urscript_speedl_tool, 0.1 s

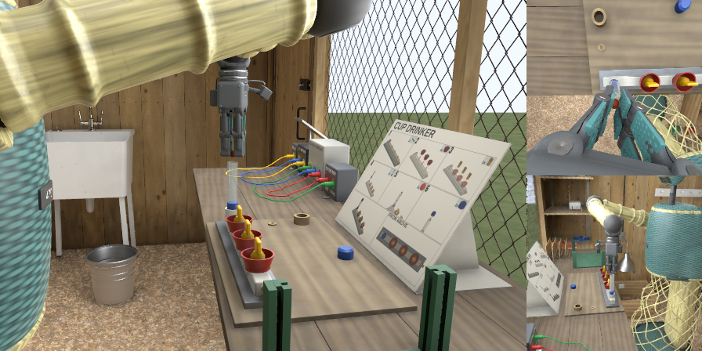R -66 166 1044, 0 100 0, -11 0 -99, 11. Base. Camera 374, 0 21 98, 100 -1 0

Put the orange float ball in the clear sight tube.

speedl(in_tool([0.000, 0.000, 0.000, 0.03, 0.03, 0.02]), a=5)
rq_move(235)
set_base([0.000, 0.000, 0.00])
